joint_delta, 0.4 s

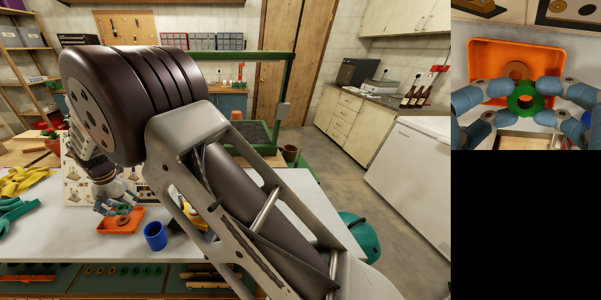R joints -55 47 77 0 55 138, 655 550 67, 0 1 -100, 13 -99 -1, 19, tips 18 -18 130, 18 17 131, -18 15 131, -18 -16 132. Torso joints 439. Camera 288 190 551, 84 0 -54, 0 -100 0

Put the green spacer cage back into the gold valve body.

R546377623499503225485t500501499i500494497m500494497r500506498
